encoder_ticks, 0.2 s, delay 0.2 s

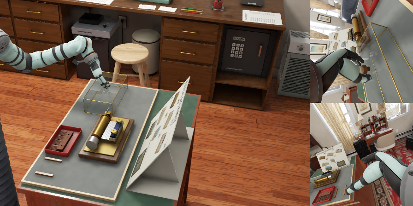R joints 18 71 -14 132 -109 38 -115, 410 -136 1080, -5 91 -41, 99 0 -10, 81, tips 13 -10 103, 18 89 104, 3 90 105. L joints -19 35 53 107 98 -89 -54, 269 626 906, 31 41 -86, -80 60 0, 40, tips 13 -14 104, 18 -66 106, 3 -66 105. Torso joints 275. Base. Camera 1328 -485 1894, -46 67 -58, 81 59 4
2248,2861,1888,3545,805,2480,738,81,13,-10,103,18,89,104,3,90,105,1831,2446,2652,3261,3159,1035,1429,40,13,-14,104,18,-66,106,3,-66,105,275,0,0,2048

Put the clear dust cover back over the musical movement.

2248,2860,1888,3545,805,2479,738,81,13,-10,103,18,89,104,3,90,105,1835,2447,2649,3257,3155,1037,1428,40,13,-13,104,18,-66,106,3,-66,105,275,0,0,2048
